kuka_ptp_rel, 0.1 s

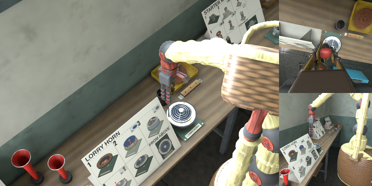R joints -18 4 27 98 2 50 -20, 522 163 255, -1 2 -100, 60 -80 -2, 30. Torso joints 260. Base. Camera -312 505 1552, 56 -14 -82, -34 -94 -7

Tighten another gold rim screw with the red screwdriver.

PTP_REL {A1 0.01, A2 0.25, A3 0.15, A4 -0.07, A5 0.01, A6 -0.33, A7 -0.02}
GRIP(0.3)
